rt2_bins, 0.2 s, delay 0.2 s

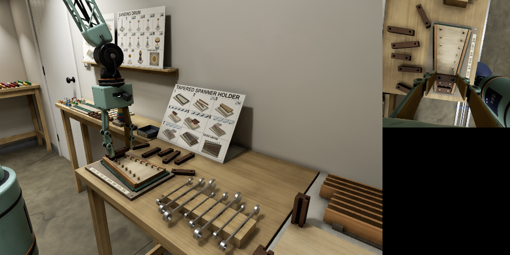R 462 -158 95, -1 -3 -100, -100 -1 1, 68. Base. Camera 12 -930 481, 70 62 -34, 66 -75 -1

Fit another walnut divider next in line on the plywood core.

0 128 128 128 128 128 128 170 128 128 128
